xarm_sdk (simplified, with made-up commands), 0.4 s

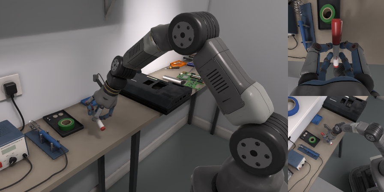R 401 -369 98, 43 -18 -88, -89 9 -45, 24, tips 0 -19 123, 19 0 123, 0 19 123, -19 0 122. Camera 326 336 545, -13 -88 -46, -99 11 6
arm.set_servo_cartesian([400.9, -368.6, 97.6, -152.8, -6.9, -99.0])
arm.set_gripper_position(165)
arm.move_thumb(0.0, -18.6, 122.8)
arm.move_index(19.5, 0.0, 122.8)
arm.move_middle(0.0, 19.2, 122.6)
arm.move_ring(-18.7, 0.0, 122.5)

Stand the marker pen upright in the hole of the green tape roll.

arm.set_servo_cartesian([423.3, -379.8, 115.2, -139.1, -14.6, -92.5])
arm.set_gripper_position(65)
arm.move_thumb(0.0, -15.4, 121.5)
arm.move_index(14.5, -1.0, 120.8)
arm.move_middle(0.0, 15.0, 120.9)
arm.move_ring(-14.7, -1.0, 121.5)
